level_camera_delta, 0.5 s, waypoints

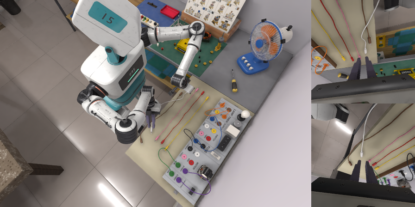R -87 1020 293, 1 87 -50, 99 -9 -13, 18. L 170 1005 550, 37 88 30, -70 5 71, 18. Base. Camera 1096, -5 91 40, 100 6 0

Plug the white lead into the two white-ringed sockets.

R495543503490491511500 L502557517514505494500 B500500500
